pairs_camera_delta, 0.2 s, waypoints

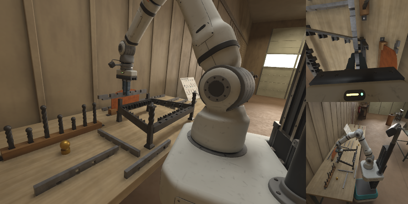R -144 -49 770, -6 97 25, -79 -20 58, 12. Base. Camera 329, 7 -96 -26

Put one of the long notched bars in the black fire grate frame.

position x=+60 y=+8 z=+17 rotation rx=+0.0 ry=+0.1 rz=-0.1 grip=-12 | base forward=+0 left=+0 turn_left=+0.0
